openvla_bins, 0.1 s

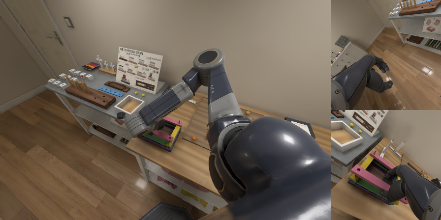R -62 107 634, -2 67 74, 43 -66 61, 19, tips 15 29 124, 23 63 126, 7 63 125, -10 43 55, -22 42 51. L -538 291 273, 0 69 72, 70 52 -49, 32, tips 15 -23 124, 23 -70 125, 7 -70 125, -10 -40 66, -22 -39 59. Base. Head -34 46. Camera 650, 0 -69 -72

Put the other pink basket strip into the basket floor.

128 129 128 128 128 128 11 128 131 126 128 126 127 128 127 127 128 128 128 128 128 128 128 128 128 128 128 128 86 128 128 128 128 128 128 128 128 128 128 128 128 128 128 128 128 128 128 128 128
